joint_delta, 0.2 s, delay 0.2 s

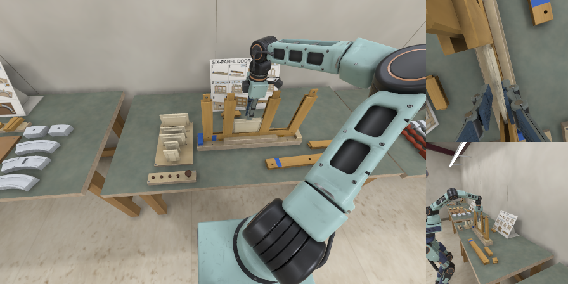R joints 56 58 77 96 121 -76 122, 538 -77 208, 0 0 -100, -100 -1 0, 19. Torso joints 358. Base. Camera -6 130 727, 61 -5 -79, -8 -100 0

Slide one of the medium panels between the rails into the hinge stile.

R573446555592538508524500 B500500500
